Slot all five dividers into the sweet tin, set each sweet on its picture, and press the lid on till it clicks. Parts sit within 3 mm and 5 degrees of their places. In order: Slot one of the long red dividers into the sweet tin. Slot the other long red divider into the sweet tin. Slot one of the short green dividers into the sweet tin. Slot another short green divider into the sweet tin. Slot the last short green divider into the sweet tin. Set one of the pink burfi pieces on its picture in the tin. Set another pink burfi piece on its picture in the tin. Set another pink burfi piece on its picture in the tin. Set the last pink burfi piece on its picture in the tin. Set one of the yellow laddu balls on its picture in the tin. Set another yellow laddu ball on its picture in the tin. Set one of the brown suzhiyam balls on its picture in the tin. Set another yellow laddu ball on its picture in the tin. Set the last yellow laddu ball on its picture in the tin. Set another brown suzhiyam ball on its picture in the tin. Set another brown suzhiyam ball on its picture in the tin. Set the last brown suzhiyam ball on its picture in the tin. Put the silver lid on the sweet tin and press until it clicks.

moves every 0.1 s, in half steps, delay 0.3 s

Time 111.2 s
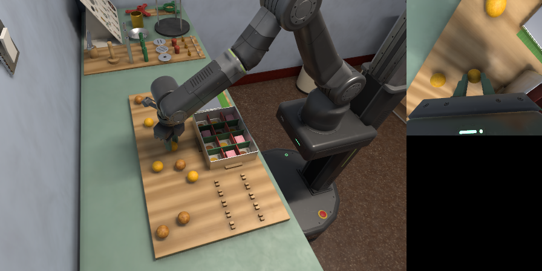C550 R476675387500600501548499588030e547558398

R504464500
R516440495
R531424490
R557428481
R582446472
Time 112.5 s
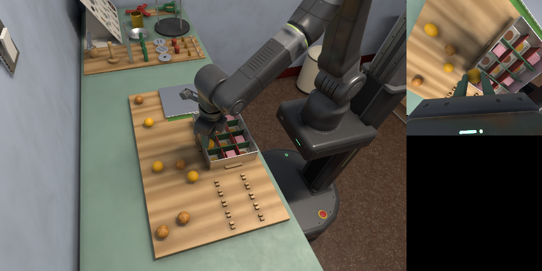C550 R508658376500600501548499588030e575539399

hold
hold
hold
hold
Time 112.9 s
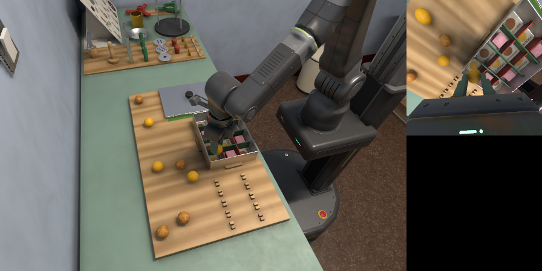C550 R513660374500600501548499588030e576538398

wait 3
R502510502498500500500
R504522504
R504532504498498500500
R502534502
R502536500
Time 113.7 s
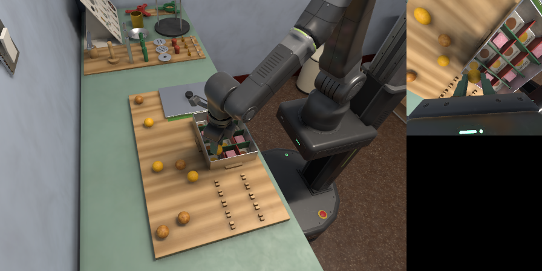C550 R513662374500600500548500588030e575539398

R502536500
R502530500
R502522502
R502512502
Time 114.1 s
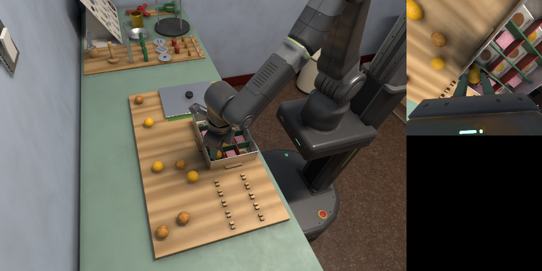C550 R513670374500600500547500588030e571541395

hold
hold
hold
R500500502500500500503
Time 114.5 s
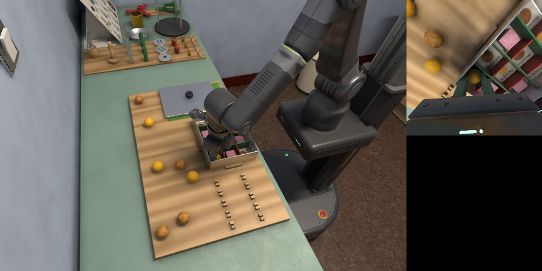C550 R513674374500600500547500588030e568544393

hold
R502498500
hold
hold
hold
